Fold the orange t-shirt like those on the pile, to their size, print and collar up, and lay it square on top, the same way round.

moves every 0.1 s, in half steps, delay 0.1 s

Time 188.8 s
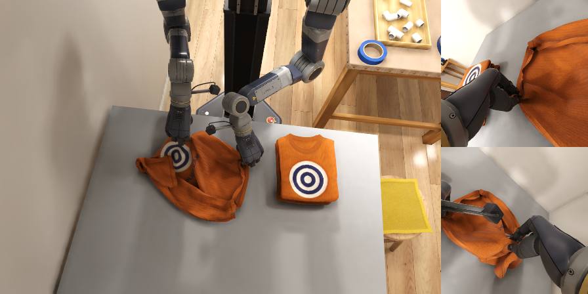C568 R468744358499600498487498401000t515537625i521551626m505552626r488547622l473549609e458726455 L518770347501600497456503590000t514463625i521450626m505452625r487453621l472451609e570729419

R492484496496500500500 L500470498494504498500
R490482496496500500500 L500468500494506498500
R488478493494500502500 L500464498494506500500
R488476493494500502500 L500462496494506498500
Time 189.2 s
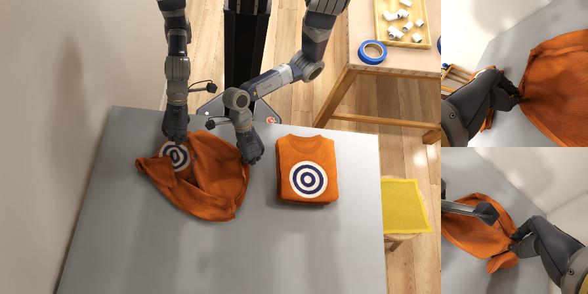C568 R466740357499600495487495401000t515537625i521551626m505552626r488547622l473549609e459727454 L518763347502600493460508591000t514463625i521450626m505452625r487453621l472451609e570729419

R490474494 L500458494492504498500
R488474491496500500500 L500458494492506498500
R488474491494500502500 L500458494492506498500
R488474491494500502500 L500458494492506498500
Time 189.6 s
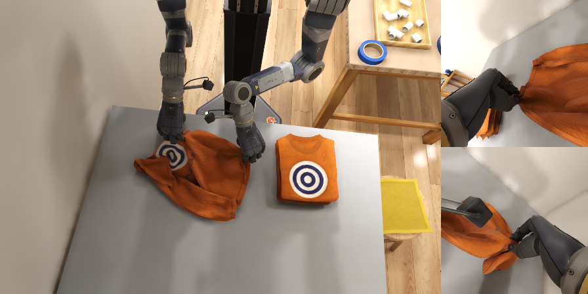C568 R463735355499600491487491401000t515537625i521551626m505552626r488547622l473549609e460728450 L518754345503599487464513592000t514463625i521450626m505452625r487453621l472451609e569729418

R490474492494500502500 L500458494492506498500
R490474492494502500500 L500458494492506498500
R490474492494500500500 L500458492492506498500
R492476490494500502500 L500458492492508498500
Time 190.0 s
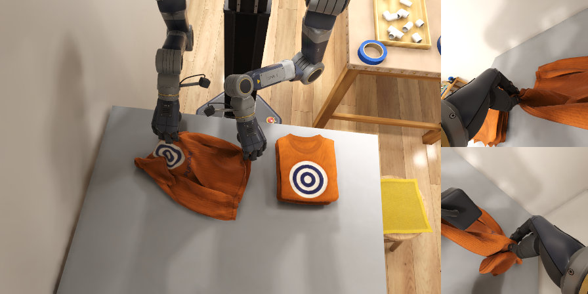C568 R460729352498599486487486402000t515537625i521551626m505552626r488547622l473549609e461728446 L517745343504598481469519593000t514463625i521450626m505452625r487453621l472451609e569729416

R492474490494500502500 L500460492492508498500
R492474492494500502500 L500460492490506498500
R492474490492500500500 L500458492490506498500
R492474490492500500500 L500458490492506498500
